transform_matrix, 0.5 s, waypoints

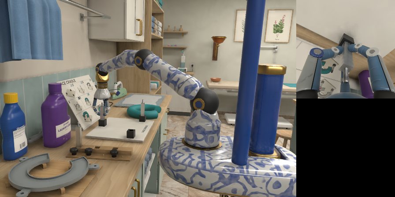R 599 -312 86, 2 -1 -100, 2 100 -1, 14, tips 0 -14 143, 15 6 144, -14 5 144. Base. Camera 121 964 452, 16 -97 -20, -98 -17 2
matrix: -1.000 0.016 0.017 0.599 0.016 1.000 -0.008 -0.312 -0.017 -0.008 -1.000 0.086; gripper: 0.014; thumb: 0.000 -0.014 0.143; index: 0.015 0.006 0.144; middle: -0.014 0.005 0.144
base: 0.000 0.000 0.000

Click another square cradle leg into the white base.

matrix: -1.000 0.016 0.012 0.599 0.016 1.000 -0.003 -0.311 -0.012 -0.003 -1.000 0.091; gripper: 0.011; thumb: 0.000 0.006 0.131; index: -0.015 -0.008 0.121; middle: 0.016 -0.009 0.121
